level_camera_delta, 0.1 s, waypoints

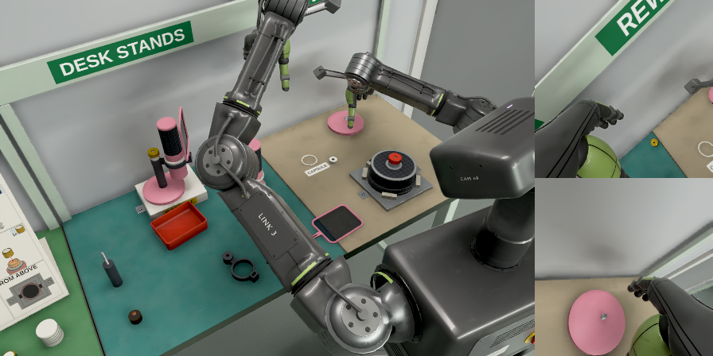R 209 784 1041, 1 100 -2, 23 2 97, 96, tips 15 -22 117, 21 116 118, 4 116 119, -13 117 116, -28 114 95. L -7 533 859, 0 100 0, 38 0 -93, 96, tips 15 12 123, 21 -106 124, 4 -106 125, -13 -107 122, -28 -104 102. Base. Camera 1647, -3 71 71, 100 4 0

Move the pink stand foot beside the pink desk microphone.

R489513512500509500500t501500500i500500499m500500500r500501499l500500500 L499500500 B500500500
